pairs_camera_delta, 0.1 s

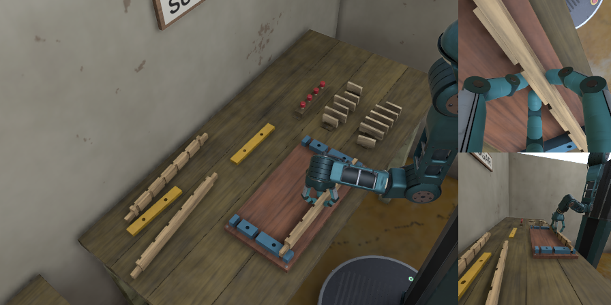R 287 147 1406, 11 68 73, -18 73 -65, 21, tips 0 -17 149, 21 12 152, -14 8 149. Base. Camera 1260, -7 -64 -77

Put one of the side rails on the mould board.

position x=+1 y=+5 z=+6 rotation rx=+0.6 ry=+0.3 rz=-0.3 grip=-15 thumb thumb_x=+0 thumb_y=+7 thumb_z=-3 index index_x=-19 index_y=-11 index_z=-10 middle middle_x=+11 middle_y=-6 middle_z=-6 | base forward=+0 left=+0 turn_left=+0.0
